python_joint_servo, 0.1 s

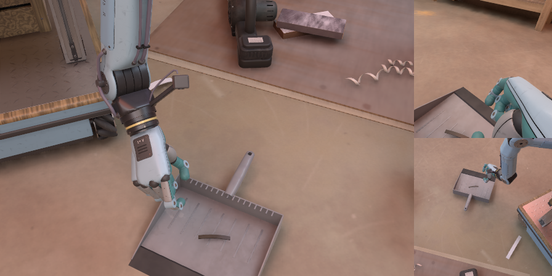R joints -68 68 -7 120 48 -49 56, 668 339 145, 26 44 -86, 91 -42 6, 28, tips 17 17 106, 16 76 108, 6 44 74, -10 40 66, -21 39 60. Torso joints 107. Camera 1106 217 783, -64 24 -73, 35 94 0
arm.servo_j([-1.185, 1.195, -0.122, 2.103, 0.837, -0.862, 0.983])
arm.gripper.move(0.028)
arm.move_thumb(0.017, 0.017, 0.106)
arm.move_index(0.016, 0.076, 0.108)
arm.move_middle(0.006, 0.044, 0.074)
arm.move_ring(-0.010, 0.040, 0.066)
arm.move_little(-0.021, 0.039, 0.060)
torso.move(0.107)

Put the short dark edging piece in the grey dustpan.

finish()
